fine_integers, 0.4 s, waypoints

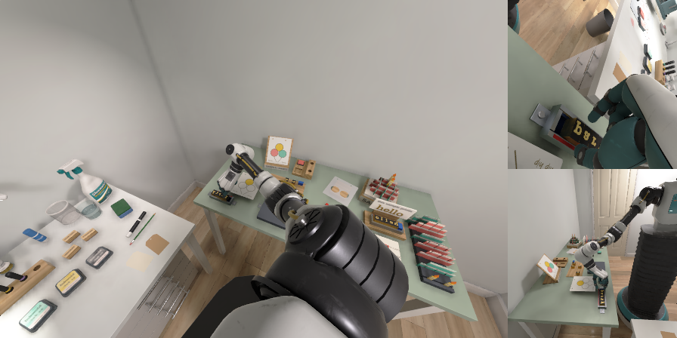R 476 -390 860, 31 6 -95, -19 98 0, 18, tips 15 25 124, 15 70 125, 7 45 64, -10 42 57, -22 41 52. Base. Head -51 44. Camera 46 -69 1531, 45 -56 -70, -78 -63 0
47574,-38964,86021,-2742,28118,411,1768,1547,2478,12430,1480,7029,12535,679,4462,6409,-979,4226,5719,-2206,4106,5160,0,0,0,-8892,7666

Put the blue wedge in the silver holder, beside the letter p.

44473,-46091,87844,4100,29053,-445,1856,1552,2358,12432,1480,7054,12569,630,4308,7130,-977,4048,6274,-2155,4011,5662,-1,3,5,-8880,7666
